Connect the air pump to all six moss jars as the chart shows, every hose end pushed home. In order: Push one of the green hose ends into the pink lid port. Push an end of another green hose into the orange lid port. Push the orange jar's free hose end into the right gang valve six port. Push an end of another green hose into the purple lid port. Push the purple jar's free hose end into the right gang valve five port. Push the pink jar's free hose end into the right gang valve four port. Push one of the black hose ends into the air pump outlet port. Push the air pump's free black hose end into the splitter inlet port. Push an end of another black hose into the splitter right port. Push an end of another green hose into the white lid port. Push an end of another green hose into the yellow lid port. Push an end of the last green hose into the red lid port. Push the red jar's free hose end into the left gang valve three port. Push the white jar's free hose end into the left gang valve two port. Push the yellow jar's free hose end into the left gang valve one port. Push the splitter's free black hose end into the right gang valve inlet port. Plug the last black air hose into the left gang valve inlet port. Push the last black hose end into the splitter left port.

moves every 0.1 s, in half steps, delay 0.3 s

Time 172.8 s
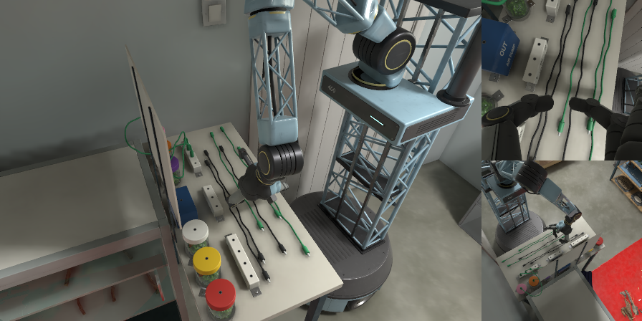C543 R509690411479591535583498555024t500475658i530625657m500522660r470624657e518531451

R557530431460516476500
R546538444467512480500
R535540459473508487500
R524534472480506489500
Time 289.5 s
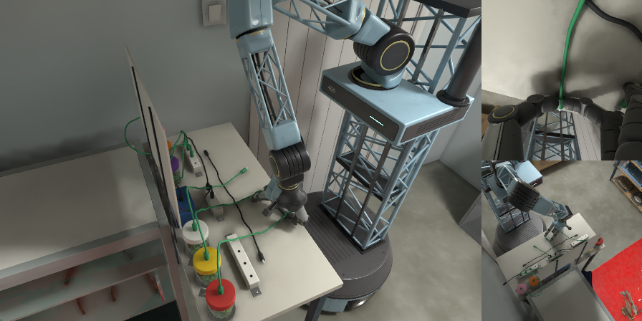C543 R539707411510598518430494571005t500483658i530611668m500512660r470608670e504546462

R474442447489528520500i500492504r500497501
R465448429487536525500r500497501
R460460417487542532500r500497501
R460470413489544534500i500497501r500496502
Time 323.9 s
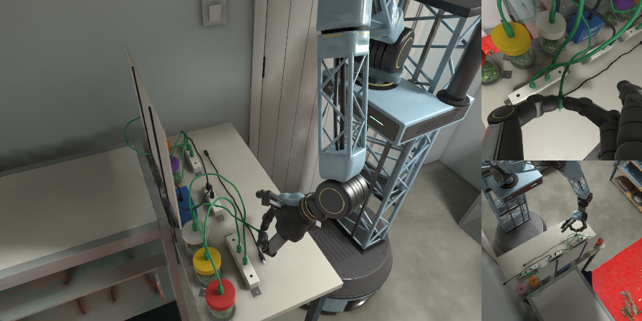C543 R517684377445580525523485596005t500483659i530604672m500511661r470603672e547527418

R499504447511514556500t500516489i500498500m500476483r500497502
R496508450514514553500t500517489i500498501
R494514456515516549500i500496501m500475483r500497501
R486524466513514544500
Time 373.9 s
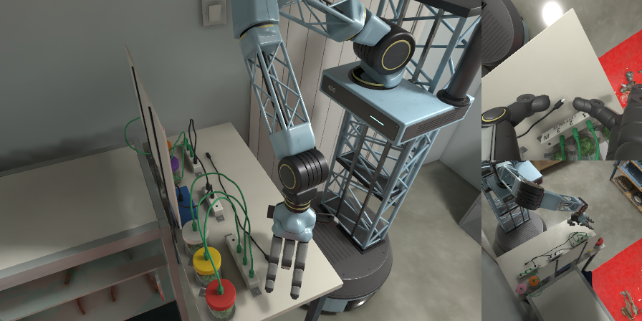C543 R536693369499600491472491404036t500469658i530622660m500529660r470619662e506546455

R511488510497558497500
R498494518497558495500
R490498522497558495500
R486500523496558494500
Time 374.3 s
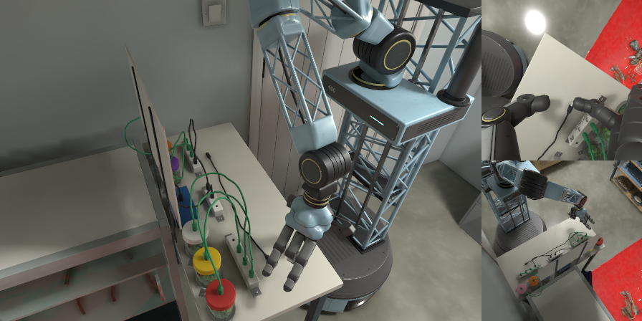C543 R543688368496599489434489425036t500469658i530622660m500529660r470619662e513538450

R482500523496558494500
R481500525495558496500
R482500528495558496500
R484500524495558496500
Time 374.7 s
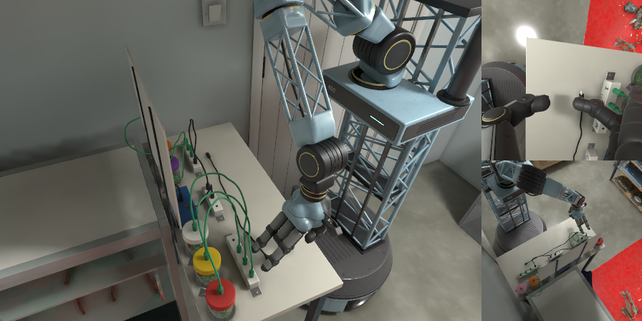C543 R541688372495599489409491459036t500469658i530622660m500529660r470619662e516533451

R484500524495558496500i500505495
R482500523496558499500i500506494
R483500520496558499500i500507493
R483502513498558499500i500507493
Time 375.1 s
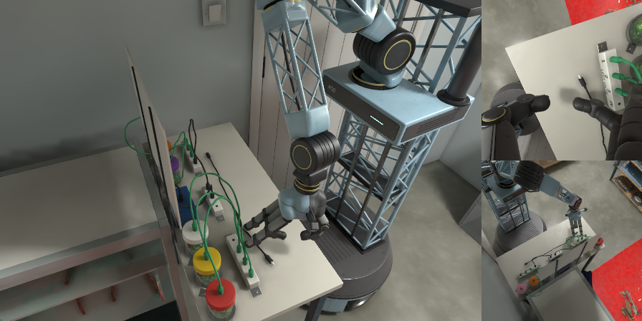C543 R537688377494599488400494501036t500469658i530621660m500529660r470619662e519529453

R479502506501560498500i500505495
R480502497503560499500i500503497
R480504489503558497500
R480506483506558496500
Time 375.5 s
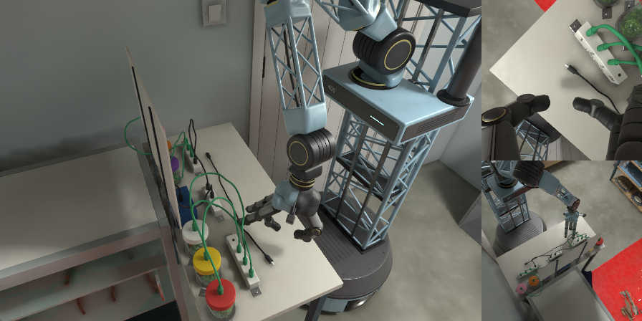C543 R533689381490599490409495542036t500469658i530624658m500529660r470619662e522525452

R478508478506558496500
R478508478506558494500
R479512480504556493500
R481514481503552492500
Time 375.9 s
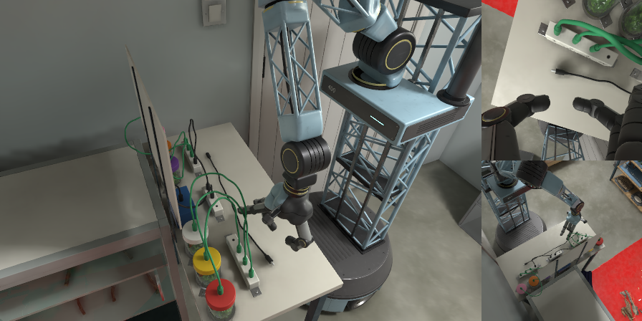C543 R529690378490600497435496576036t500469658i530623658m500529660r470619662e522527449

R484524484502544494500
R486532485501536496500
R489540490501528496500
R490538492501522496500
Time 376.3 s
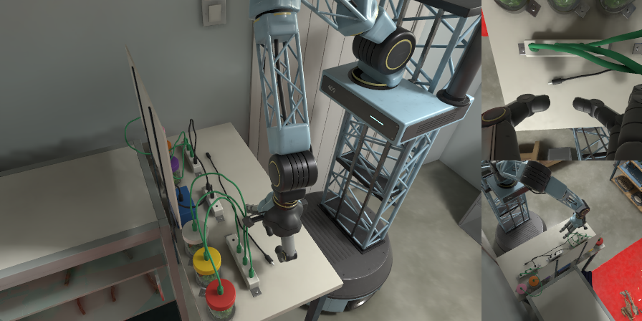C543 R525692374496600503469496595036t500469658i530623658m500529660r470619662e519533445

R495524496501512498500
R498508499
hold
hold
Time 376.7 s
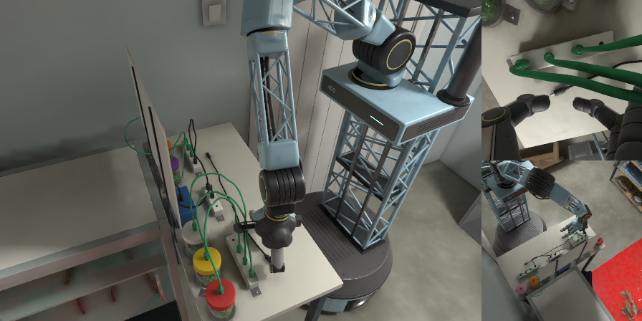C543 R523700372500600505488495599036t500469658i530623658m500529660r470619662e516540441

R500514500e504504489
R500528500
R503530499499500502500
R500524500
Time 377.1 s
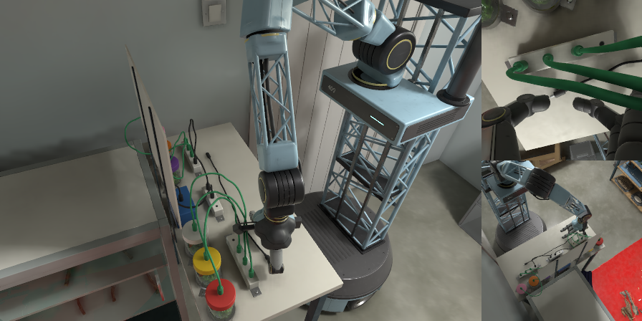C543 R523700372500600505488495599036t500469658i530623658m500529660r470619662e516540441

R500514500
R500510500
hold
hold
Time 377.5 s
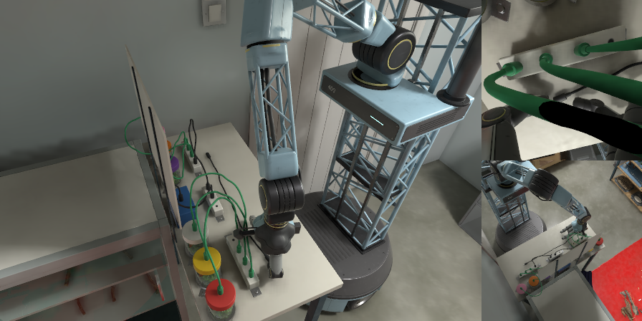C543 R523706372499600505489495599036t500469658i530623658m500529660r470619662e516543437

R500500500
hold
Rt500502500i500501499m500498500
Rt500505500m500495500
Ri500502498
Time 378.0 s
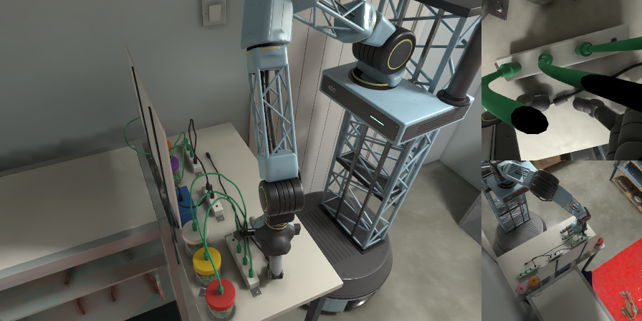C543 R523707372499600505489495599036t500469658i530623658m500529660r470619662e516544436

Rt500504500m500495500
Rt500503500m500495500
Rt500503500m500495500
Rt500503500m500495500
Rt500504500m500495500
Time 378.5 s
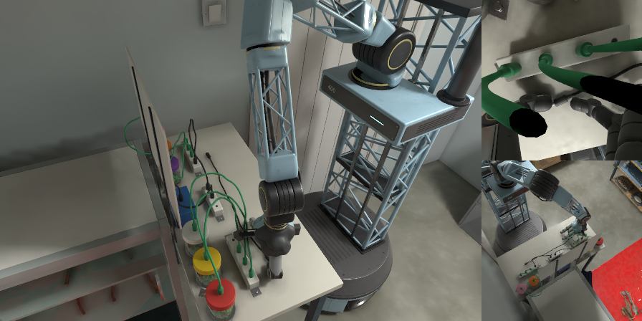C543 R523707372499600505489495599027t500473658i530622659m500524660r470619662e516544436

Rt500504500m500495500
Rt500502498i500502498m500495497r500505495
Rt500508495i500499501m500486491r500502498
Rt500513492i500496504m500477485r500499501
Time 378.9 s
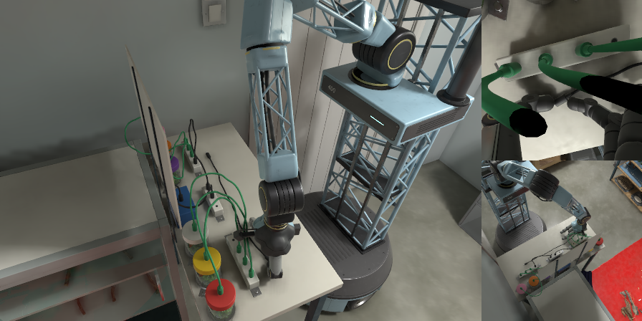C543 R523707372499600505489495599019t500476658i530622659m500519660r470619662e516544436

Ri500493505r500496503
Rt500515492i500492506m500475485r500495503
Rt500513493i500492506m500479488r500494504
Rt500510495i500492505m500484492r500492505
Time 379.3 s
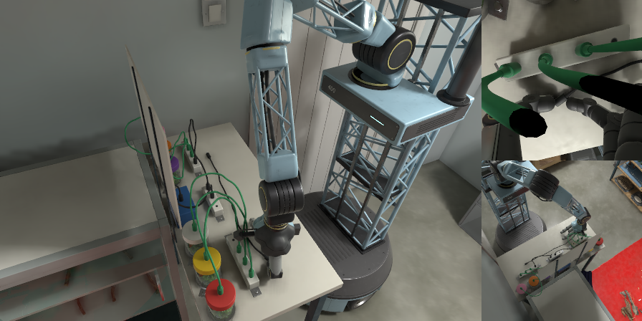C543 R523707372499600505489495599017t500477658i530620661m500517660r470617664e516544436

Rt500508496i500492505m500487493r500492505
R502496501i500493504r500492505
R506476506i500492504r500492505
R514460515t500509496m500485492r500493504
